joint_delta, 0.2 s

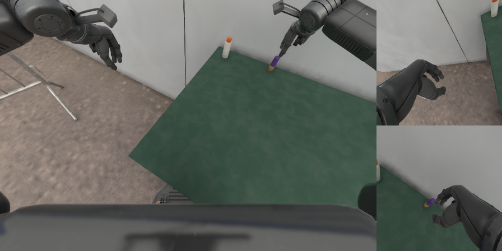R joints 94 52 -86 81 52 -72 63, 639 -383 949, 7 -4 -100, 87 -49 8, 34, tips 15 23 124, 24 72 125, 6 72 125, -10 40 66, -21 39 59. L joints 103 60 -86 117 68 -78 59, 495 235 1004, 0 0 -100, -100 1 0, 20, tips 15 -29 124, 24 -64 125, 6 -65 125, -10 -40 66, -22 -39 59. Torso joints 246. Base. Head 0 57. Camera 102 0 1315, 47 0 -88, 0 -100 0

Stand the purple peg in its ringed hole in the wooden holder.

R481467500424476535503501t500500500i500500500m500500500r500500500l500500500 L500500500500500500500499t500500500i500500500m500500501r500500500l500500500
